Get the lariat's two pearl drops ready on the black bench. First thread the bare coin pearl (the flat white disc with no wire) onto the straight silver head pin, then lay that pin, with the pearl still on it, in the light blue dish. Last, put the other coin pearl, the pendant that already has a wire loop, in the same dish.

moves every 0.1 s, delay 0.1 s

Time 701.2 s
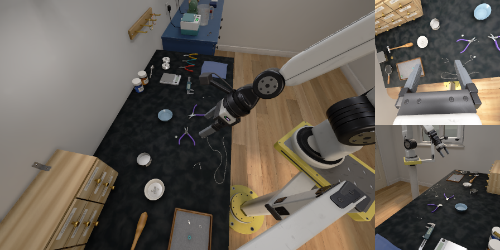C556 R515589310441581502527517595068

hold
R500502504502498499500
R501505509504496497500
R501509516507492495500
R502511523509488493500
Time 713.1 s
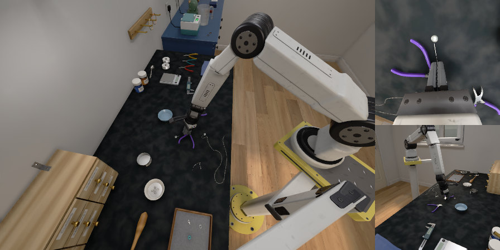C556 R499667350470594486456500590001

R500500500
hold
hold
R499500504
R498500506500499500500
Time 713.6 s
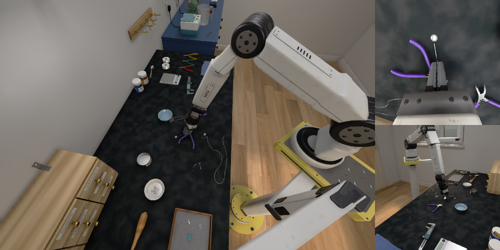C556 R499667350470594486458500591001

R497500502500494500500
R497500497500490500500
R496500498500488500500
R495500501500487500500
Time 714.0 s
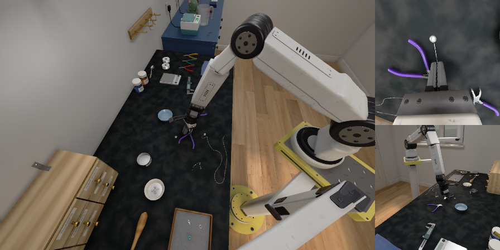C556 R498667350471594484451499587001

R495500502500486500500
R495500502500487500500
R495500503500487500500
R495500503500487500500
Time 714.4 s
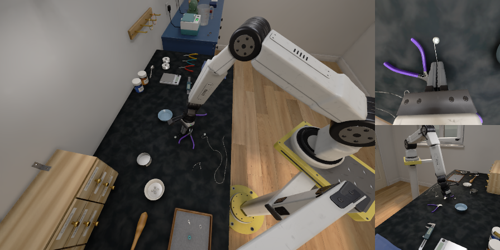C556 R496667351474594479435499576001

R495500502500487500500
R495500502500487500500
R495500502500487500500
R495500503500487500500
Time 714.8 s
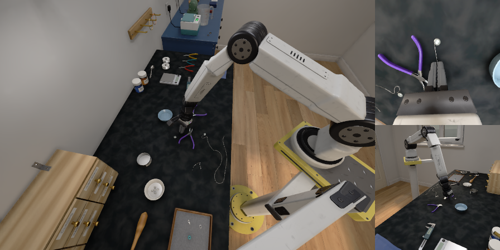C556 R493667352479594474421499562001

R495500503500487500500
R495500503500487500500
R495500502500487500500
R495500502500487500500
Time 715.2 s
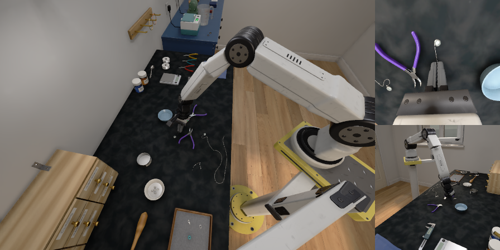C556 R491668353484594471411500546001

R495500503500487500500
R495500503500487500500
R495500503500487500500
R495500503500487500500
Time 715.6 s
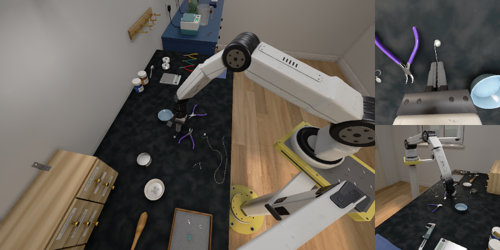C556 R489667354490594468404499528001

R495500502500487500500
R495500502500487500500
R495500503500487500500
R495500503500487500500
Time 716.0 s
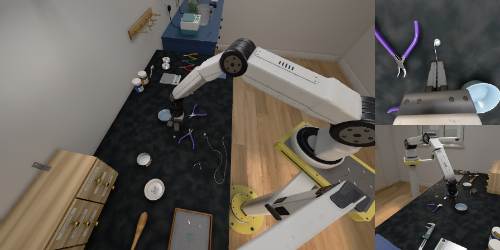C556 R487667355497594467400500509001

R495500503500487500500
R496500503500488500500
R497500502500492500500
hold
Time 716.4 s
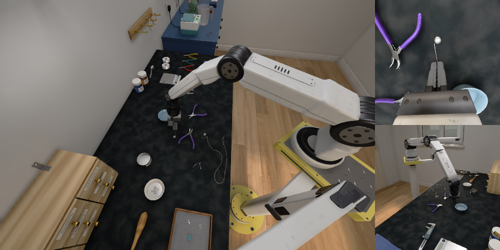C556 R485667357503594467401500490001

hold
hold
hold
R498499501501505500500
R497499501501508500500
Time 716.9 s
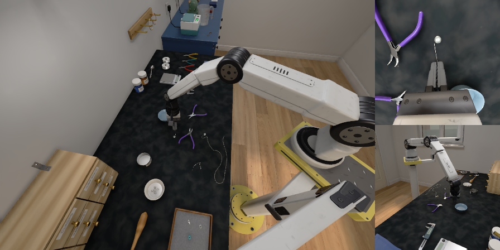C556 R485668357504594467401500487001

R498500501
R499500500500502500500
R500500500
R500500500
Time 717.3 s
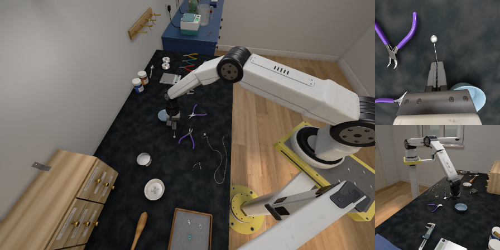C556 R484667357502595468400500494001

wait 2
R502500501
R504500501500501500500
R503500499500506500500
R501500496500511500500
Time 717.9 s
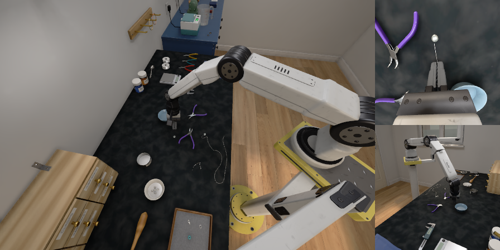C556 R485667357501595468400500495001

R501500495500513500500
R502500496500514500500
R504500496500514500500
R504500496500514500500
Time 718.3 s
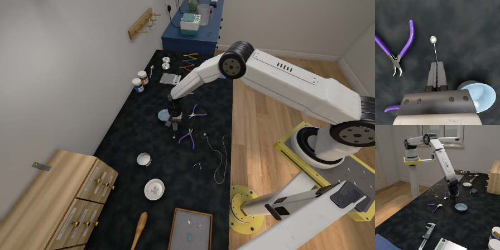C556 R485667356496595468401500513001

R504500496500513500500
R504500497500513500500
R504499497500514500500
R505500496500514500500
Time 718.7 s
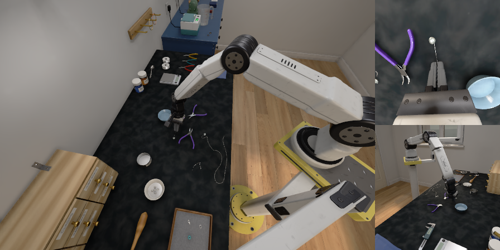C556 R487667354489595470405500532001

R505500496500513500500
R504500497500513500500
R504500497500514500500
R504500497500514500500
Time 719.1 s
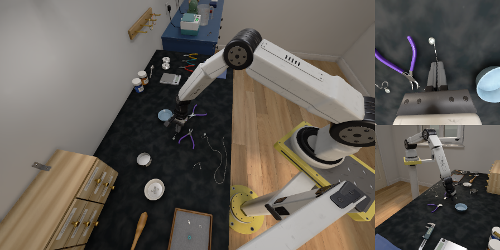C556 R489667353483595472414500551001

R504500497500513500500
R504500497500513500500
R505500496500514500500
R505500496500514500500
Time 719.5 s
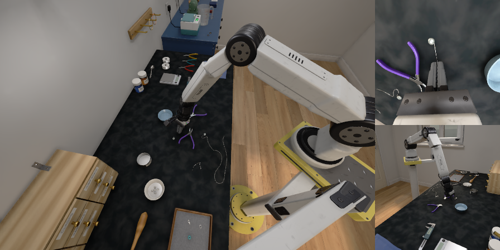C556 R491667352478595476426500567001

R504500497500513500500
R504500497500513500500
R505500497500514500500
R505500497500514500500
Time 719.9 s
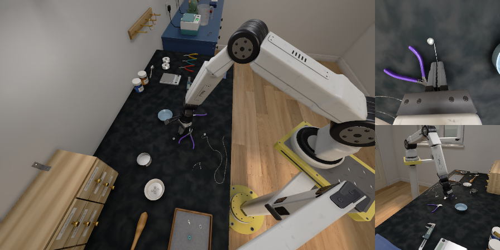C556 R493667350474595481441500581001

R504500497500513500500
R504500497500513500500
R505500497500514500500
R505500497500514500500
